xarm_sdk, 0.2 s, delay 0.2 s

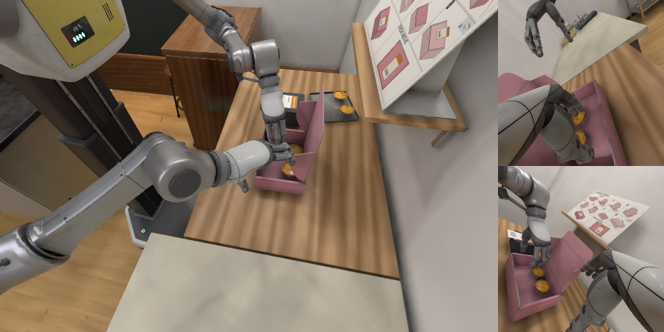R 581 -154 1036, 27 27 -93, 65 66 38, 104, tips 9 -10 133, 25 113 135, 6 113 135, -12 113 131. L 555 76 928, 12 5 -99, -39 92 0, 67, tips 12 -9 134, 25 -92 135, 6 -92 135, -11 -92 131. Base. Camera 642 -453 1478, -18 56 -81, 96 27 -3
right.set_servo_cartesian([581.3, -153.7, 1036.4, 157.8, 0.0, 135.4])
right.set_gripper_position(850)
right.move_thumb(8.7, -10.3, 132.8)
right.move_index(24.8, 112.6, 134.8)
right.move_middle(6.2, 112.7, 135.1)
right.move_ring(-11.5, 113.3, 131.5)
left.set_servo_cartesian([555.3, 76.2, 927.9, -179.9, 7.5, -157.2])
left.set_gripper_position(547)
left.move_thumb(11.8, -9.2, 133.9)
left.move_index(24.8, -92.0, 135.2)
left.move_middle(6.5, -92.3, 135.2)
left.move_ring(-11.4, -92.2, 130.8)
base.move(0.0, 0.0, 0.0)

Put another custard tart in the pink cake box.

right.set_servo_cartesian([581.0, -153.0, 1036.6, 157.9, 0.1, 135.4])
right.move_thumb(8.7, -10.1, 133.5)
right.move_index(25.5, 112.3, 134.9)
left.set_servo_cartesian([547.6, 176.1, 945.1, -180.1, 6.6, -150.9])
left.set_gripper_position(548)
left.move_thumb(11.7, -9.5, 133.9)
left.move_index(24.7, -92.4, 135.3)
left.move_middle(6.5, -92.5, 135.2)
left.move_ring(-11.4, -91.6, 130.8)
base.move(0.1, 0.0, 0.0)
